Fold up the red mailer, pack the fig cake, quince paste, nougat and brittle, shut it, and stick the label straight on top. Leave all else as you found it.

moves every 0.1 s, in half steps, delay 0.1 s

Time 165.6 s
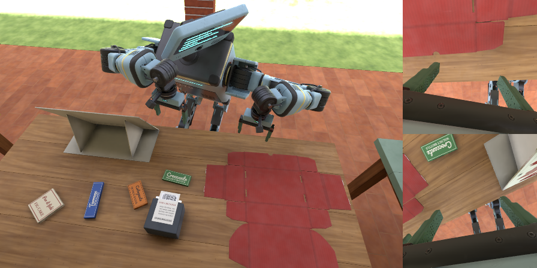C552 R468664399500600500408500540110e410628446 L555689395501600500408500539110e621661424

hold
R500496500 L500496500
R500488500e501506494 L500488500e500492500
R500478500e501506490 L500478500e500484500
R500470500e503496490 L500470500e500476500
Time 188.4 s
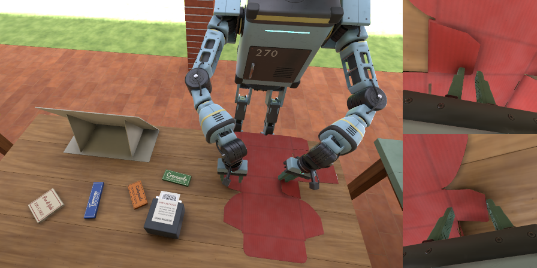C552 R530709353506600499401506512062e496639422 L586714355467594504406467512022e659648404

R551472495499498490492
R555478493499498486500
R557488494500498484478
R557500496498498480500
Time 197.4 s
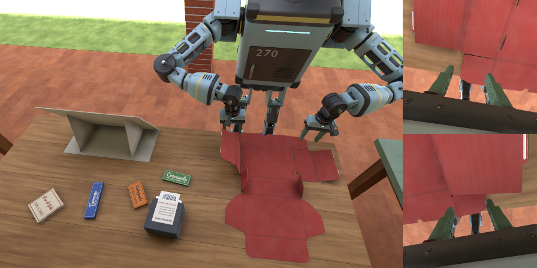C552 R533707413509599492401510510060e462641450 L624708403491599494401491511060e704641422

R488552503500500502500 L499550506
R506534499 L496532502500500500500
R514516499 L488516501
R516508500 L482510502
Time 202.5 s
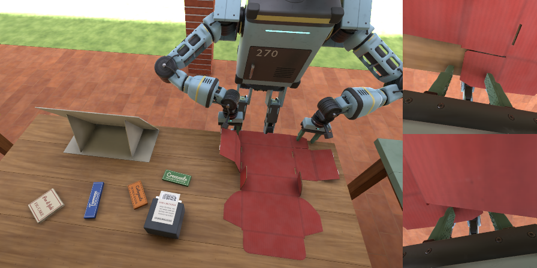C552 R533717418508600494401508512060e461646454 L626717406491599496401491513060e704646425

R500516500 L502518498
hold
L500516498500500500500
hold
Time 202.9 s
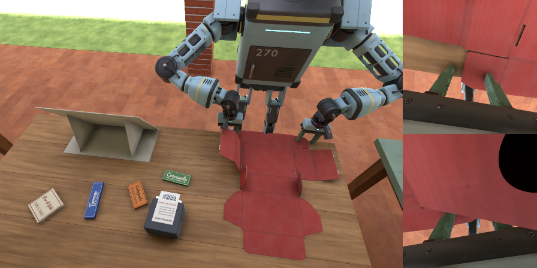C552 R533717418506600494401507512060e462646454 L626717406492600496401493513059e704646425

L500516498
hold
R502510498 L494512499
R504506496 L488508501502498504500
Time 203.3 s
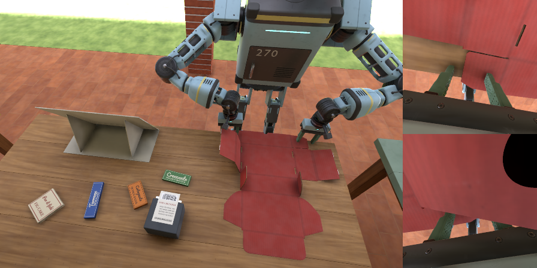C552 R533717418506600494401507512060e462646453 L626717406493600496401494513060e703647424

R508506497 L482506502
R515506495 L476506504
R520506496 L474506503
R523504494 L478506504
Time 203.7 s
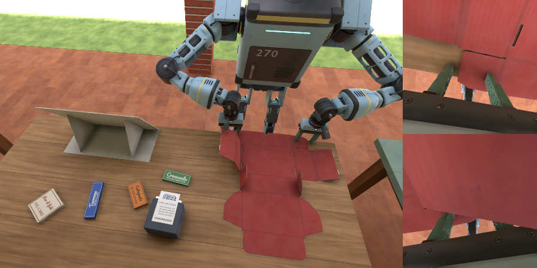C552 R534717417505600494401506512062e463647452 L623717407494600496401495513061e701648423

R522506496 L478506504
R520504496 L478506504
R516500498 L484500502
R512494499 L486494503
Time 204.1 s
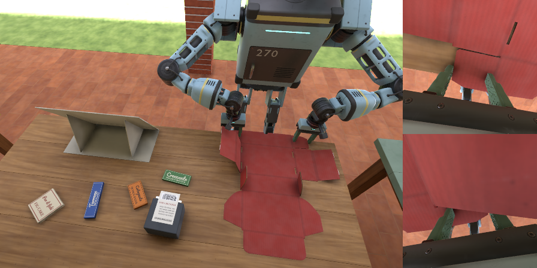C552 R536717417505600494401506512062e464648451 L622717407494600496401495512062e699648422

R512486499 L486486503
R514480499 L486482503
R514478499 L486478503
R516476500 L484476502
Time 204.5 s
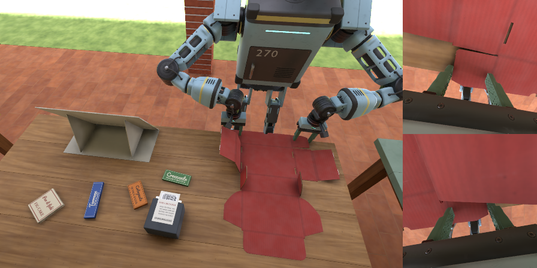C552 R537714417506600494401506512063e464647451 L621714407494600496401494512062e700648422

R522470498 L478470504e493488487
R526468499 L471468505
R524480498 L476480504
hold
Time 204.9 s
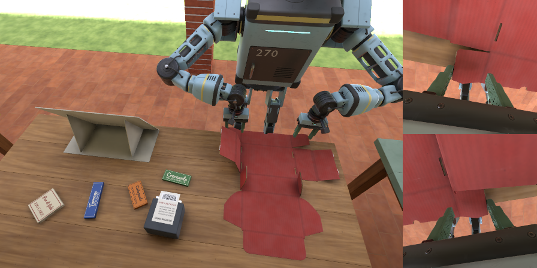C552 R539707417505600494401506512063e465645449 L619708407494600496401494512062e698645420

L486502503
hold
R514502499 L483500504
R526490499499498492500 L471490505501502508500
R541478496499498490491 L459478506501502510492
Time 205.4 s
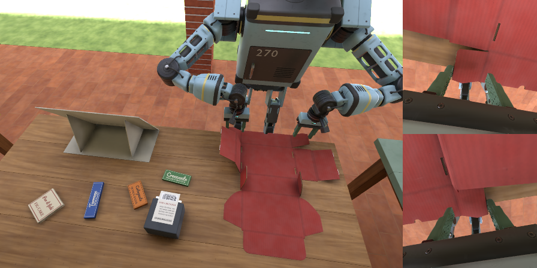C552 R539706416505600494401506512063e465645447 L618707407494600496401495512062e697645418

R547476495499500488500 L455476506501500512500
R539478494499500488484e510496485 L461478504501500514485
R536482498498500484500 L465482505502500516500
R534490497498500482486 L465490507502502518486
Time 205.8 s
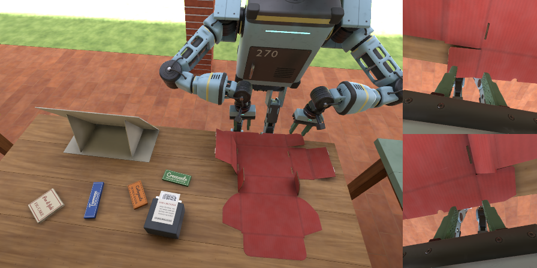C552 R547702415512599494401512511041e468645444 L610702408487599496402488513041e694646416

R532500497498498482500 L465500505502502518500
R535508495498498482495 L465508505502500518495
R535518495500500484500 L465518505504500517500
R532526497501500486500 L468526503505500515500
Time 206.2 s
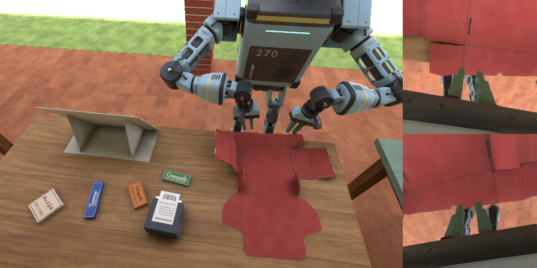C552 R555701415525596492404526510022e469647445 L603702409474596498404474513022e694648418

R528532497503500488500 L472532503505500511500
R522534498503500492500 L478532504506500505500
R516530500504500496500 L482530502
R512524499 L488526501502500500500e488506497
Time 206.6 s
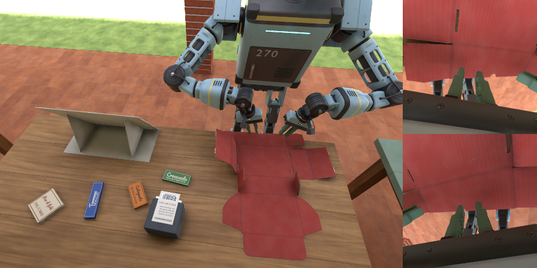C552 R562709414533594494407534511022e472653445 L596709410467594502407467512022e690654419

R510526499502500500500 L492526501504500500500
R506528499502500500500 L494526501
R504518498 L498518502
R500498500 L500498498
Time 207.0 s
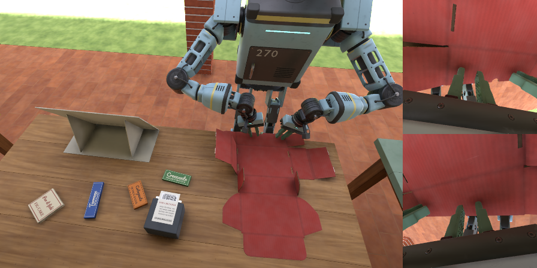C552 R564714414534594496407534511022e475655445 L594715410467594504407466511022e688655419

R493458505502500504500e493476487 L505458488500500496500
R489424507501498508500e490460477 L508424479499502492500
R491434507497490512500 L507430473497512490500
R497462508497480512500 L501458470497520492500
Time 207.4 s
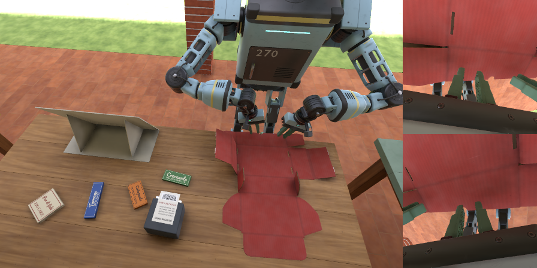C552 R563705414531595496406531511022e473651443 L595706408469595504406469512022e688651416

R504484504495474512500 L497478470495528491500
R504494502493470511500 L495488469493532491500
R504498502493468511500 L495494469495534493500
R502500502493468511500 L495496469495534493500
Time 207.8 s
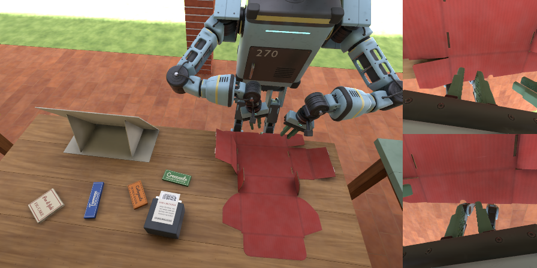C552 R563700415522598497403521489022e477647437 L595699400477597506409477535022e682645409

R504500500493468509500 L495496469493534493500
R504500502493468509500 L493496469493534493500
R504500502493468511500 L493496469495534493500
R504500502493470511540 L493496469495534493540
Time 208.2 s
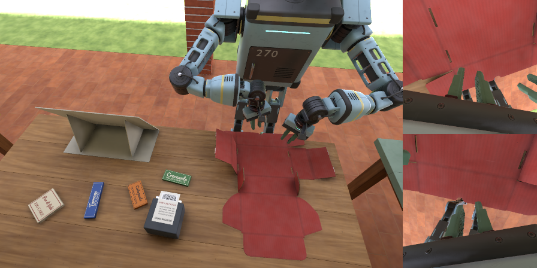C552 R564700416515599496408513464022e480645433 L593698393484598507421483559022e676642405

R506502503493470511540 L495496469493534493540
R504500502491468511540e518484482 L495498469493532493540
R504500502491468509531 L493500469495532493540
R506500505493468509500 L495502469495534493531
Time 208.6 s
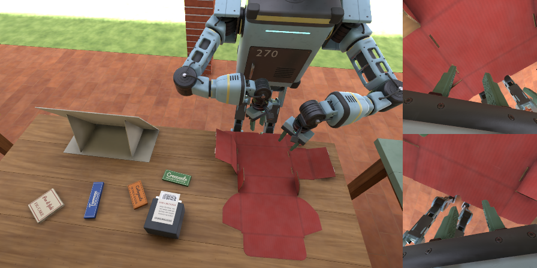C552 R564700416508599493419502442060e484642429 L592698386491599506438490578066e671639402

R504502504493468511500 L495506471494534495500e477484488
R504502502493470511500 L495508471494534497500
R504500500493470511500 L495510471496534498500
R506502503493468511500 L495512473496534498500
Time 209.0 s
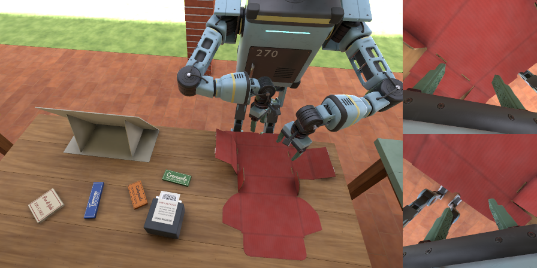C552 R565700417503599489433494426070e487640427 L591699381495600504458494590090e667636401

R506508503491470509500 L493512473496536498500
R506514501489470509500 L495512471496534498500
R506518501487470511500 L495512473494534497500
R508518503487472511500e521494488 L495514473494534497500
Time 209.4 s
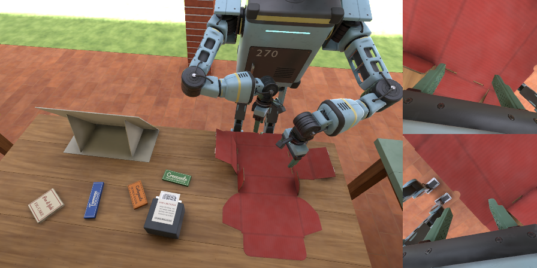C552 R567702417498598482453483413070e491639424 L590701375498600503483497599090e662636400

R508518503487472509500 L494516475496534498500
R508518503487470509500 L496522480496532498500
R508518505489470509500 L496554481498520498500
R506516503489474509500 L496578481
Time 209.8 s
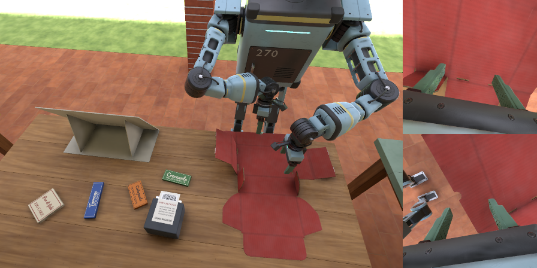C552 R568707418496595471478470407070e497639422 L588707369500600500511500599090e656638400

R504512500493484505500 L499564488
R502504500498494502500 L500532496
L500516500498500502500
L500518502
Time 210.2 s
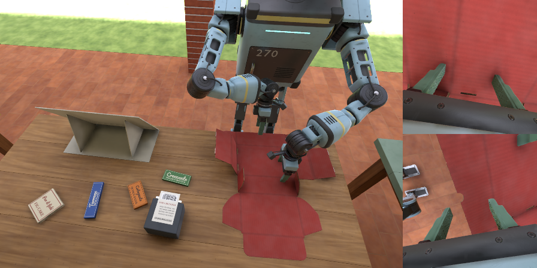C552 R569709418496594466489466407070e498639421 L588717366501600500512500599089e653642401

L500520502
hold
hold
hold
hold
